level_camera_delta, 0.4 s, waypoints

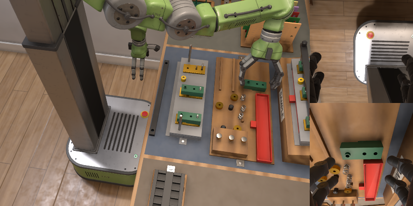R 340 814 638, -8 91 -40, 98 0 -19, 85, tips 18 -50 147, 18 50 146, -18 49 147, -18 -50 147. L -74 1090 955, 0 100 0, -16 0 -99, 126, tips 18 74 147, 18 -74 147, -18 -74 147, -18 74 147. Base. Camera 1692, -1 83 56, 100 1 0

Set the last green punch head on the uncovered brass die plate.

R502524499500501500499t500500500i500499500m500500500r500500500 L501500500500500500500 B500500500
